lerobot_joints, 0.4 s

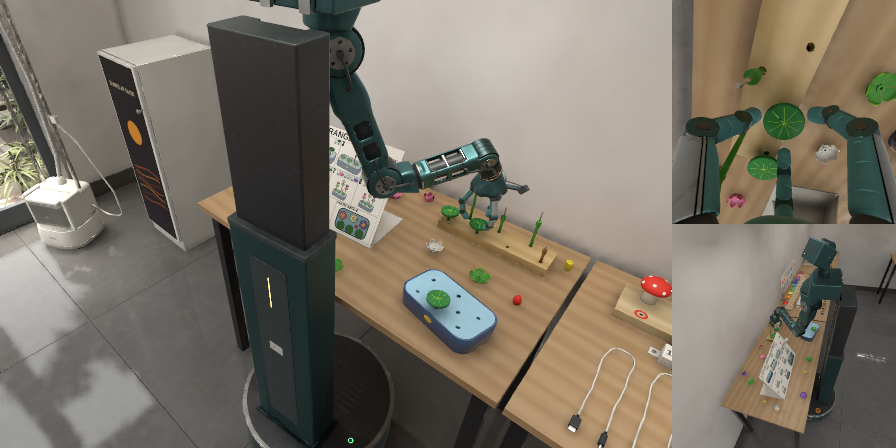R joints 45 15 92 19 -72 150, 418 -289 87, -1 0 -100, -97 26 0, 63, tips 0 -39 152, 35 20 153, -35 20 152. Torso joints 759. Base. Camera -672 -555 845, 64 47 -61, 60 -80 1
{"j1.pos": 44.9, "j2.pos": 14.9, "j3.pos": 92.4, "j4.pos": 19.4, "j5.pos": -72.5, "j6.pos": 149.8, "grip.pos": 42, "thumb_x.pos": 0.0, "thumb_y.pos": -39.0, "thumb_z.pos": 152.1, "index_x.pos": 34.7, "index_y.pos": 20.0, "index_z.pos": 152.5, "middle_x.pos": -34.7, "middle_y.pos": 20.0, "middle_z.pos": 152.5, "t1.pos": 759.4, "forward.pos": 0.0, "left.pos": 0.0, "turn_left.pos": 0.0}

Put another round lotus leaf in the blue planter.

{"j1.pos": 45.2, "j2.pos": 14.2, "j3.pos": 89.6, "j4.pos": 20.4, "j5.pos": -68.7, "j6.pos": 148.1, "grip.pos": 32, "thumb_x.pos": 0.0, "thumb_y.pos": -33.2, "thumb_z.pos": 152.0, "index_x.pos": 27.0, "index_y.pos": 15.8, "index_z.pos": 151.5, "middle_x.pos": -27.0, "middle_y.pos": 15.8, "middle_z.pos": 151.5, "t1.pos": 759.5, "forward.pos": 0.0, "left.pos": 0.0, "turn_left.pos": 0.0}
